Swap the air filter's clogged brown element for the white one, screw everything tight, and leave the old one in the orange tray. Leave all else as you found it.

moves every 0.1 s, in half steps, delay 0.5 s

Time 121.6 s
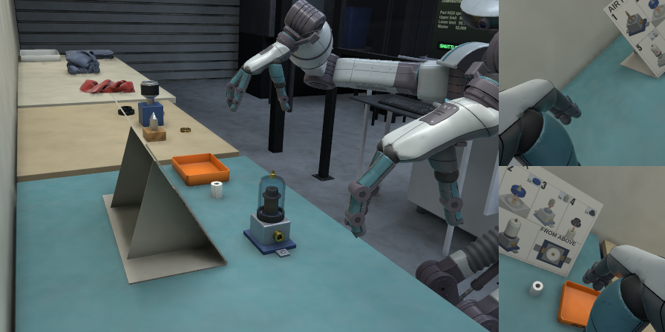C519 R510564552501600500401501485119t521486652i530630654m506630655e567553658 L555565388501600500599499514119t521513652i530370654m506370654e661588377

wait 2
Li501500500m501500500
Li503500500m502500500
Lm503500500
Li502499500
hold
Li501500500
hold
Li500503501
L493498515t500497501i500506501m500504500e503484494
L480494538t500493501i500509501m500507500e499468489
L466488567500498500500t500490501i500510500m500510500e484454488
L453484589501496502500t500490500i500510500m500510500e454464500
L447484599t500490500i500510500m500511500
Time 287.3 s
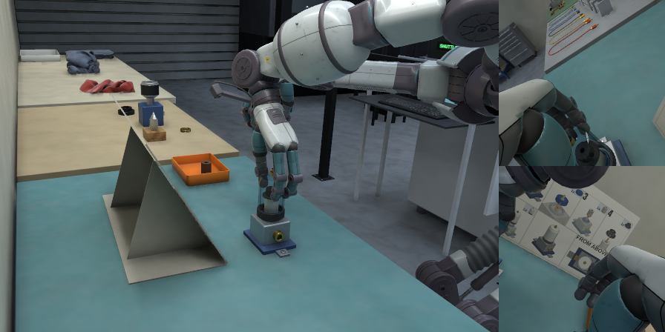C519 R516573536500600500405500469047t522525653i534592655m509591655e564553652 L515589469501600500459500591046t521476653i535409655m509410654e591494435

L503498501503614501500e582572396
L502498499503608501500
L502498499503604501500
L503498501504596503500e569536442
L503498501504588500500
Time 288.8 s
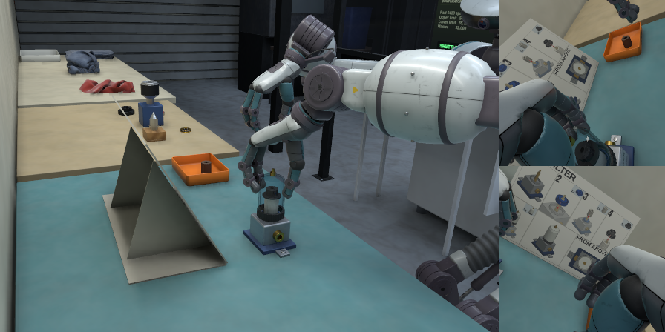C519 R516573536500600500405500469047t522525653i534592655m509591655e564553652 L515589469499600499584500445046t521476653i535409655m509409655e627527384

L501498497500604496500
L501498497498610496500e407510576
L501498497498614496500t501473494i498517496e406498586
L499498498496614497500e411480592
L499498498495614498500
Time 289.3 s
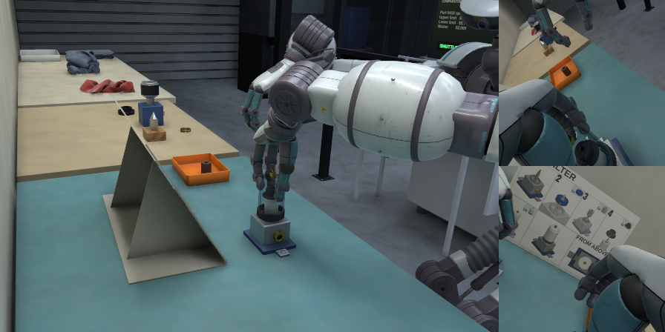C519 R516573536500600500405500469047t522525653i534592655m509591655e564553652 L515589469498600499530500405046t521475653i534408655m509409655e618538388

L500498500496614500500e432462588
L500500500496614500500e445430583
Re499502498 L498498501496614500500e462396580
L500498500496614500500e475386575
L500498500496604500500e490408556
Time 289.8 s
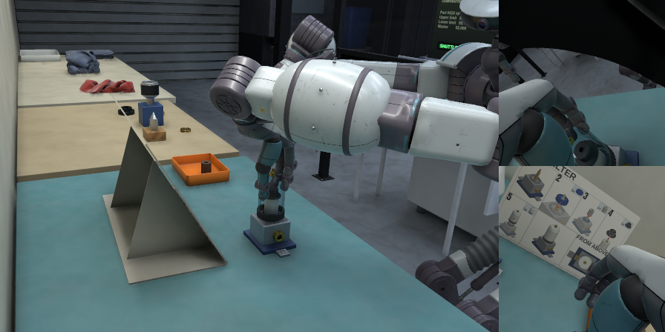C519 R515573536500600500405500469047t522525653i534592655m509591655e564553652 L515589469499600502441501419046t520475653i534408655m509408655e597540405

L499498498496566500500
L499498498
hold
hold
Lt504472494i498514497m500514496
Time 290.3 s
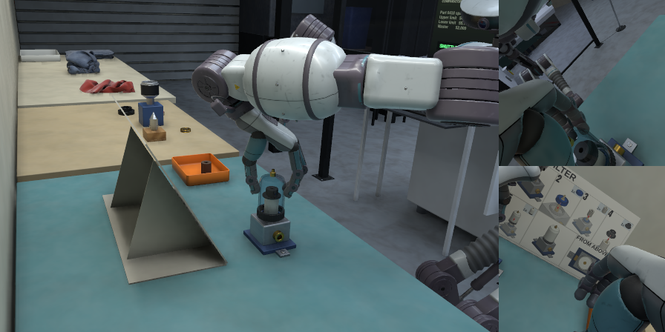C519 R516573536500600500405500469047t522525653i534592655m509591655e564553652 L515589469500600502400500505046t519476653i534409654m509409655e585523424

Lt502487498i499507499m500507498
Lt500501500i500501500m500501500
Li500499500m500499500
hold
Lt501500500i500499500m500499500
Li500498500m500499500
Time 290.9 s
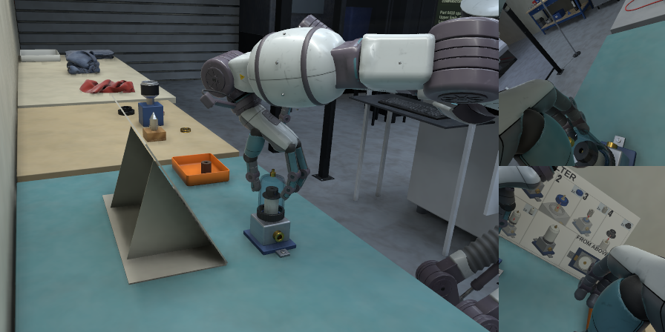C519 R516573536500600500405500469047t522525653i534592655m509591655e564553652 L515589469500600500406500534048t519477653i534409655m509409655e584517428

Lt501505500i500495500m500495500
Lt502505500i500495500m501494499
Lt502503500m501496499
Lt501500500m500499500e503494501
L500500500500472500500t501499500
L500498500502430499500m500501500e507506487
L501500497502398499500
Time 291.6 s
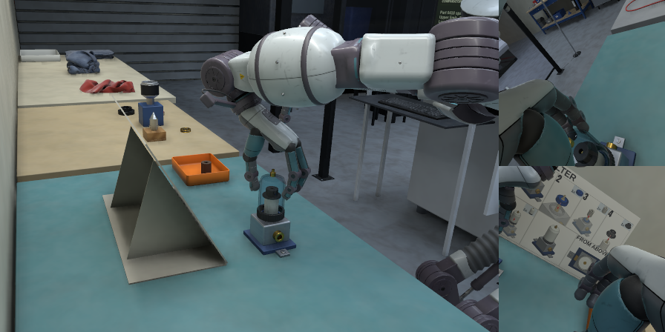C519 R516573536500600500405500469047t522525653i534592655m509591655e564553652 L515589469500600500406500533053t519479653i534407655m508406655e584517428

L501500497502388499500e525512454
L503500496503386501500
L502496499503384501500e554504423
L502498499503384501500e566516409
L503498501504384500500e576528401
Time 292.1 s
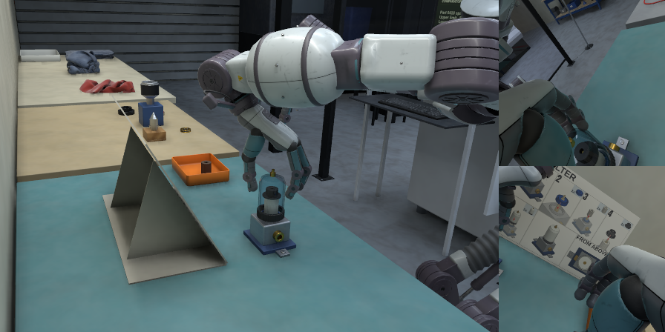C519 R516573536500600500405500469047t522525653i534592655m509591655e564553652 L515589469500600500401500514060t521482653i534402655m509402655e585517427

L502500499505384502500
L502498499505384502500
L500494500504388503500
L504496503504394503500e590468439
L502496504505402504500
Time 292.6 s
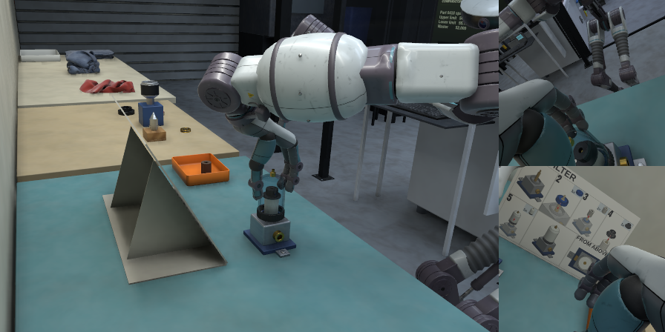C519 R516573536500600500405500469047t522525653i534592655m509591655e564553652 L515589469500600498433498426060t521482653i534402655m509402654e595519412

L502498504505414504500e563442477
L501500502502424504500
L501498502501430502500
L501498502501436502500
L501498502501440502500e518438520
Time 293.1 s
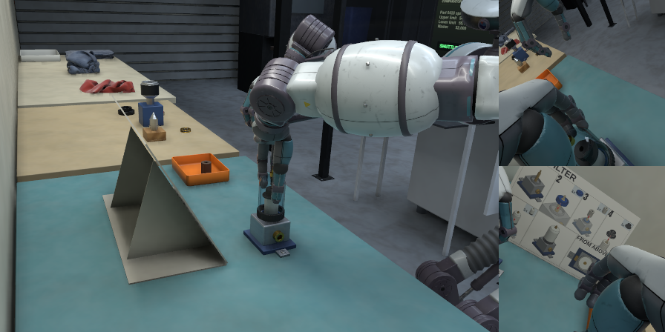C519 R516573536500600500405500469047t522525653i534592655m509591655e564554652 L515589468502600498523498403060t521482653i534402655m509402654e616519393

L501498502499442503500e510458515
L498500501499444503500e505478509
L498500501499442503500e497496504
L498500501499438503500e490514499
L499498503499436503500e481532494
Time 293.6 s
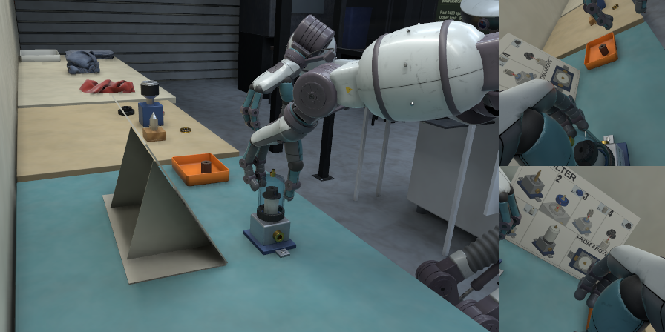C519 R516573536500600500405500469047t522525653i534592655m509591655e564553652 L516589469501600500578499437060t521482653i534402655m509402654e626503393

L498498501498428501500e467546498
L498500501500412500500e447562506
L498500501500396500500e424570523
L498500501498388501500
L496500502497386499500
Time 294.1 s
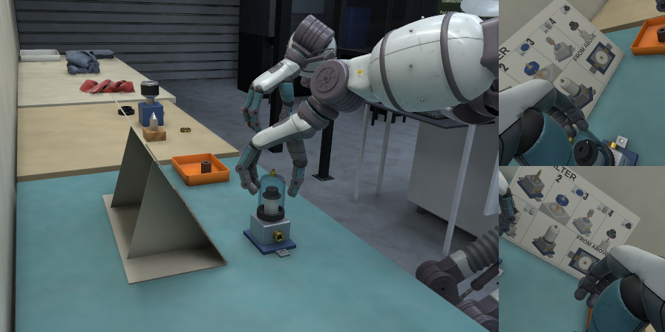C519 R516573536500600500405500469047t522525653i534592655m509591655e564553652 L516589469501600500598499482060t521482653i534402655m509402654e627498394

L497498504497386499500
L499500503496386497500e414482597
L500500500496386497500e425478596
L497498499496384497500
L497498499498384496500e441490584
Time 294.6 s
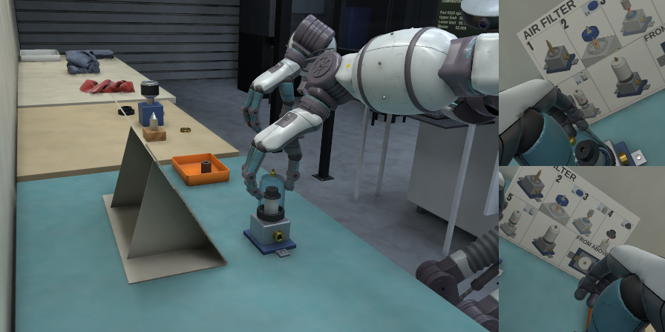C519 R516573536500600500405500469047t522525653i534592655m509591655e564553652 L516589469500600502582499557060t521482653i534402655m509402654e613512397

L497500499498398496500t500497500i500503500m500502500e455480577
L498496501496426497500t500495500i500505500m500505500e474474557
L501498502498452496500t500495500i500505500e486482537
L502498499499466498500t500496500i500505500m500505500
L499498498500468500500t500501500i500505500m500505500
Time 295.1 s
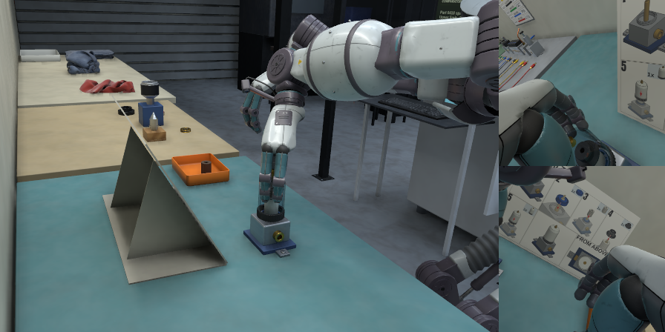C519 R516573536500600500405500469047t522525653i534592655m509591655e564553652 L515589469499600502499498600060t521482653i534402655m509402654e595509417

L500502500499470498500t501498500i500501500m500501500e494470535
L501502502501470497500t502486498i499505499m500504499e500422571
L499498503500472500500t503474495i499509498m499509497e505412579
L500496500500482500500t503471493i498512497m499512496
Li498513497
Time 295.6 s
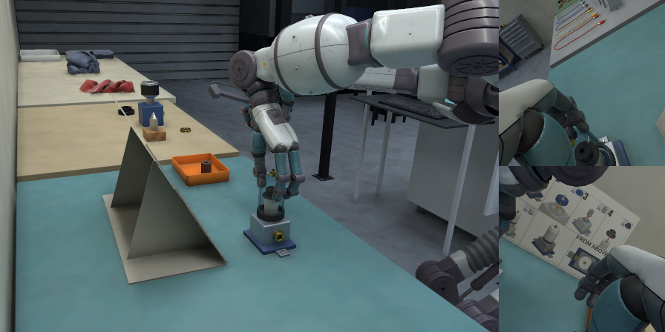C519 R516573536500600500405500469047t522525653i534592655m509591655e564553652 L515589469500600500442500581051t521478653i534408655m509407654e588505430

L501498497t501472493i498516497m500514496
L502498499501512502500
L500498500500552500500i499515497e514496476
L500498500500592500500e524508444
L500498500498612501500e532528412
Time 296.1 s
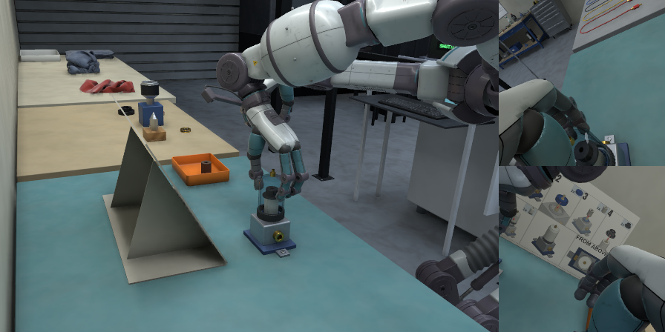C519 R516573537500600500405500469047t522525653i534592655m509591655e564553652 L515589469500600500425500566047t522476653i534409655m509408654e587493442

L503498501499614503500e539540397
L503498501501614502500e547542394
L503498501501614502500e557550387
L501498502501616502500e565566380
L503498501502616504500e574570382
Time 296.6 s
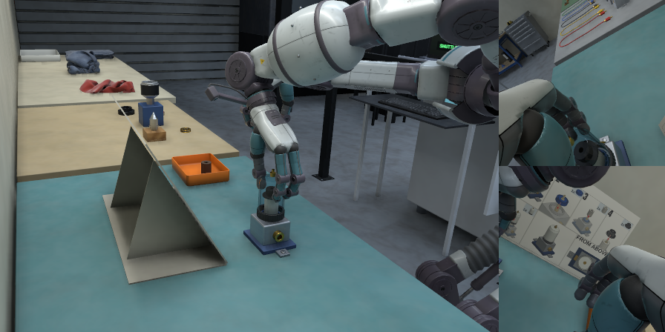C519 R516573536500600500405500469047t522525653i534592655m509591655e564553652 L515589469501600500448500585046t521476653i534410654m509409654e589493437

L503498501502616504500e581580385
L502496499503612501500
L502496499503608501500
L502498499504602503500e577538433
L504496498504594503500
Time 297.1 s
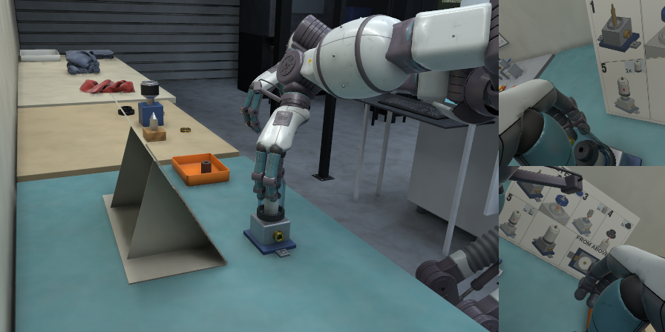C519 R516573536500600500405500469047t522525653i534592655m509591655e564553652 L515590469501600499533500594046t521476653i535410655m509409654e601505412

L502496499503586501500
L502496499503580501500
L502496499503576501500e520526482
L502496499503574501500
L502496499502574499500
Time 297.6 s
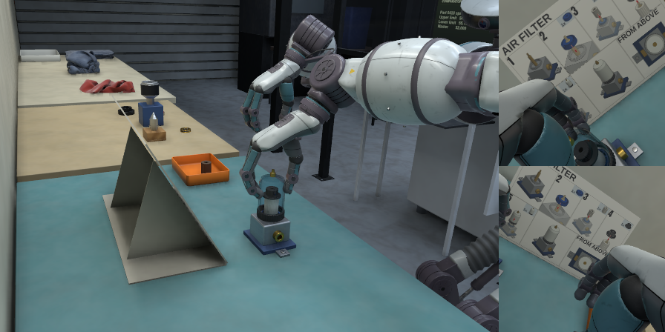C519 R516573536500600500405500469047t522525653i534592655m509591655e564553652 L515590469501600499598499519046t521476653i535410655m509409654e620519390

L501496497502574499500e485556497
L501496497502576499500
L501496497502578499500
L501496497501584497500
L501496497499592498500e435526540
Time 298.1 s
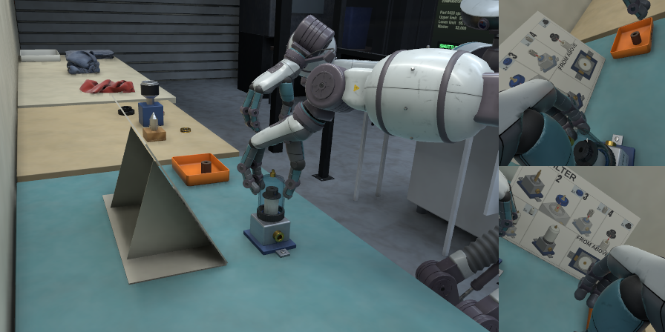C519 R516573536500600500405500469047t522525653i534592655m509591655e564553652 L515590469500600499588500452046t521476653i535410655m509409654e627526384

Re500498500 L501496497499600498500
L501496497499606498500
L498496496497612499500
L499498498497614499500e406492590
L499498498495614498500
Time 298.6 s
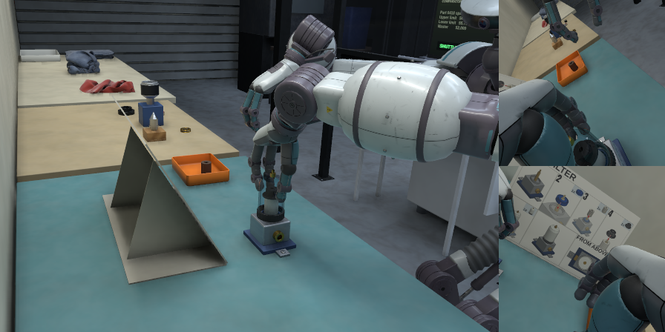C519 R516573536500600500405500469047t522525653i534592655m509591655e564553652 L515590469499600500546500411046t521476653i535410655m509408654e619538387

L499496498495614498500e425476589
L499498498495614498500e438448586
Re499502498 L498498501494614501500e452410583
L500496500494614501500e468388579
L500498500494614501500e482398567
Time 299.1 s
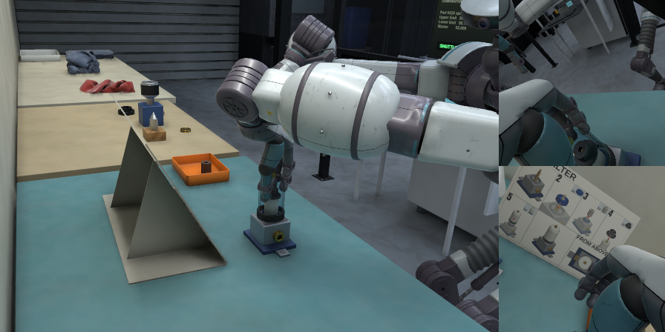C519 R516573536500600500405500469047t522525653i534592655m509591655e564553652 L515590469499600502459501409046t520475653i535409655m509408655e599541402

L499498498494590501500e492422548
L499496498496550500500
hold
hold
hold
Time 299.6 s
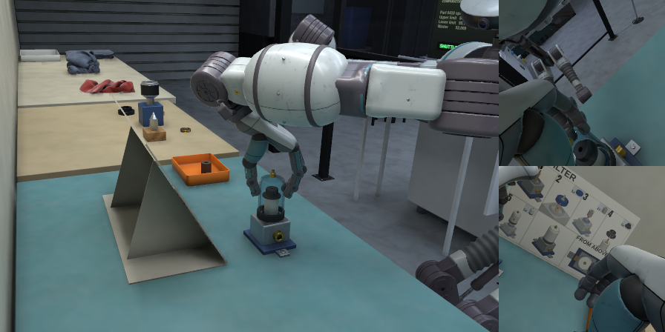C519 R516573536500600500405500469047t522525653i534592655m509591655e564553652 L515590469500600502401500483046t521476653i535410655m509408654e585526422

Lt502478496i498511498m500511497
Lt501493499i499504499m500504499
L501496497499500503500t500501500i500499500m500499500
hold
Li500499500m500499500
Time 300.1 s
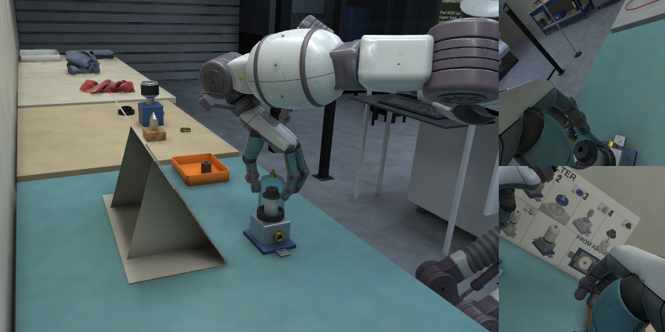C519 R516573536500600500405500469047t522525653i534592655m509591655e564553652 L515590469501600501406501534046t521476653i535410655m509409654e584517428

Lt501500500i500499500
Lt501502500i500497500m500497500
Lt501505500i500494500m500494500
L500500500
Lt500502500i499497500m500498500
L500500500500492500500m500501500
L500500500500456500500t500499500e501510493
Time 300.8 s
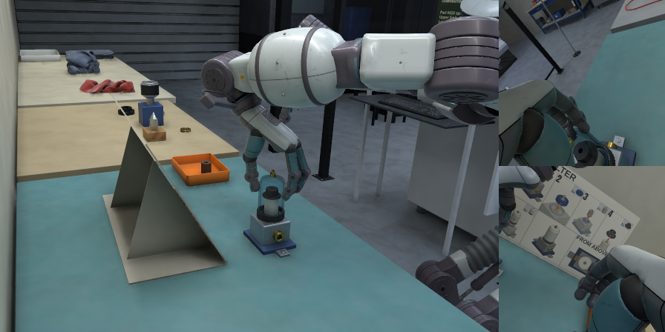C519 R516573536500600500405500469047t522525653i534592655m509591655e564553652 L515589469500600500406500534051t520479653i535408655m509407655e584517428

L500500500500416500500e506516481
L501502497502392499500e518516463
L502502495502386499500e534510445
L503500496503384501500e545502432
L502496499503384501500e559514416
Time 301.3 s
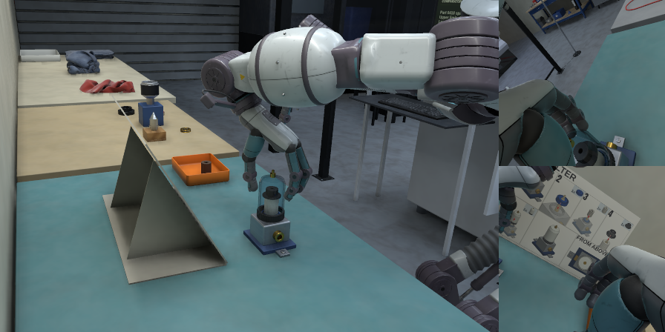C519 R516573536500600500405500469047t522525653i534592655m509591655e564553652 L515589469500600500406500533061t521483653i534402655m509401655e584517428

L502498499504384500500
L501500497504386500500e580532400
L502498499504386503500
L503496501504386503500
L504498503504390503500e597482427
